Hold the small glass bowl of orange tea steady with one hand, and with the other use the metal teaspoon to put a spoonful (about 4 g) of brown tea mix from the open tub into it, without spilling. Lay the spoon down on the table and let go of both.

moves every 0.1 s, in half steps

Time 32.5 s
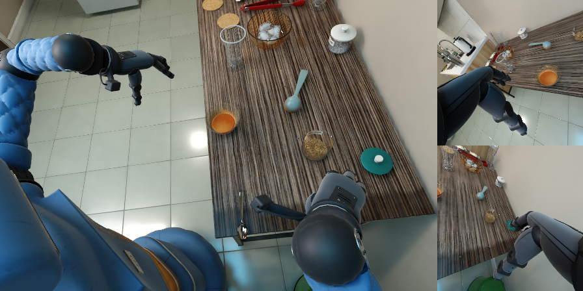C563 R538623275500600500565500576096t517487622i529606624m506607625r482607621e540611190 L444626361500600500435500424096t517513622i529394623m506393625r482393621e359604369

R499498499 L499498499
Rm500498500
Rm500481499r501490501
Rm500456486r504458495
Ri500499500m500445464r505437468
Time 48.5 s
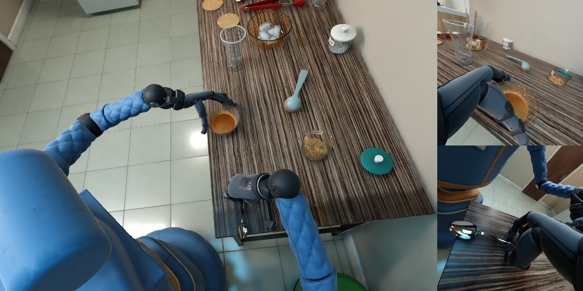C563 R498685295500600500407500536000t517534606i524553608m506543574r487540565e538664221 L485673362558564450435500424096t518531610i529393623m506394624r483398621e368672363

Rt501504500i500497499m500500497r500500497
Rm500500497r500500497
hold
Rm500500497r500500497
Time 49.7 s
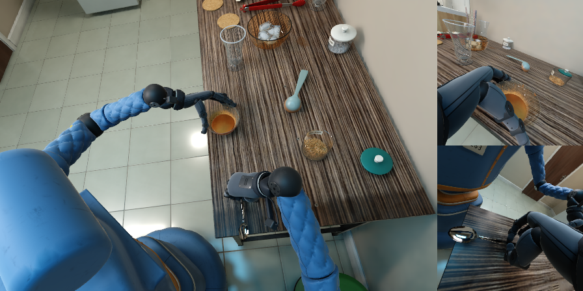C563 R498680295500600500407500536000t517535608i524552608m506544565r487541558e539663222 L485673362558564450435500424096t518530611i529393623m506394624r483398621e368672363

R501468499500502500500t501504498i500496499m500501500r500501500
R507462501500504500500
R517454505503510500500
R529448507507516498500
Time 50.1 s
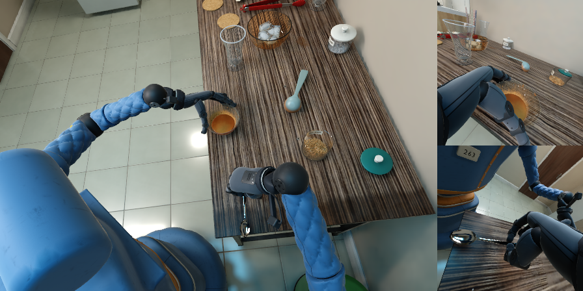C563 R501672296500600502409499541000t517535608i524551609m506544565r487542558e540659224 L485673362558564450435500424096t518530611i529393623m506394624r483398621e368672363

R541446511508524497500
R553444516508530497500
R559446516510532495500
R559450516511534494500
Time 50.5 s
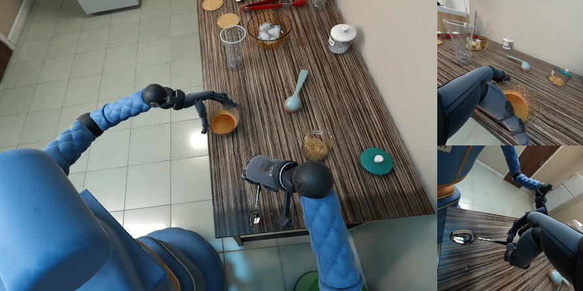C563 R514660300504600509421498561000t517535608i524551609m506544565r487542558e543653221 L485673362558564450435500424096t518530611i529393623m506394624r483398621e368672363

R556458516510534493500
R554466518508532491500
R554472518507532490500
R553478516507532487500
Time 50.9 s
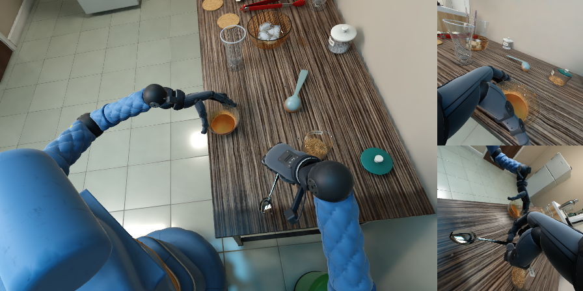C563 R527653305514598512439499579000t517535608i524551609m506544565r487542558e544648220 L485673362558564450435500424096t518530611i529393623m506394624r483398621e368672363

R553482516505532486500
R553482516505534488500
R553482516505534488500
R553482516505532486500
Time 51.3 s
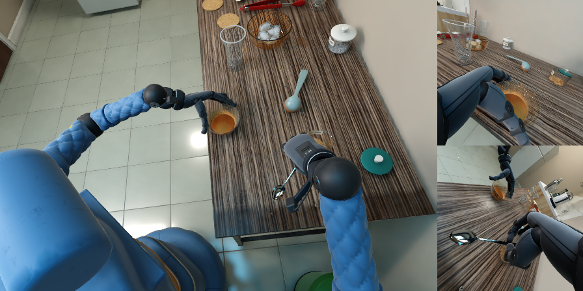C563 R539650309526596510461500592000t517535608i524551609m506544565r487542558e545645220 L485673362558564450435500424096t518530611i529393623m506394624r483398621e368672363

R553482519505532486500
R553480519507532487500
R552482518507532487500t501505497
R549482518505532486500
